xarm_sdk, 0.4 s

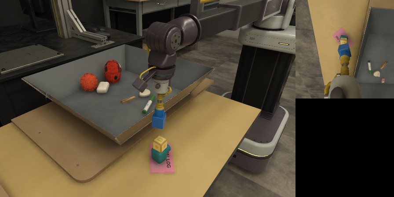R 983 -29 185, 4 0 -100, 30 -95 1, 0. Camera 1387 268 519, -65 -55 -52, -64 77 -1
arm.set_servo_cartesian([983.1, -29.1, 185.4, 179.2, -1.9, 17.7])
arm.set_gripper_position(0)

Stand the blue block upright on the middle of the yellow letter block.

arm.set_servo_cartesian([983.3, -23.1, 160.1, 180.0, 0.1, 18.2])
